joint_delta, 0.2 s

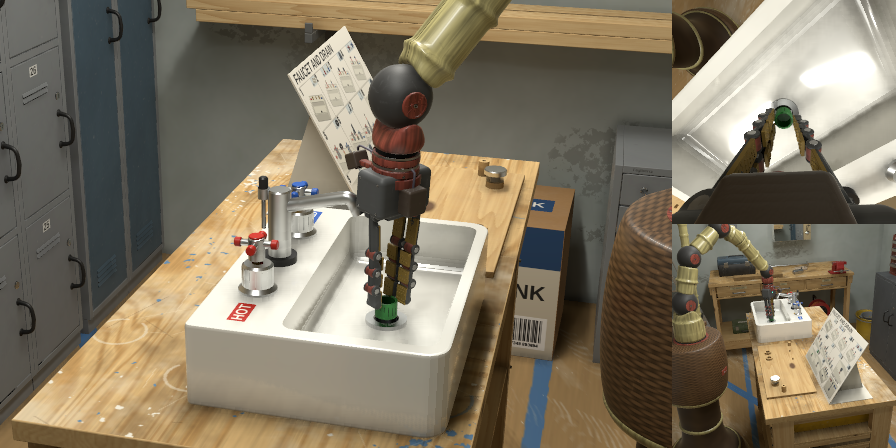R joints -59 17 30 92 -4 40 -106, 331 483 950, 5 -1 -100, 20 98 0, 29. Torso joints 246. Base. Camera -469 1630 1606, 57 -73 -37, -79 -62 2

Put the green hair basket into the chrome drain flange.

R500504503499499493501497 B500500500
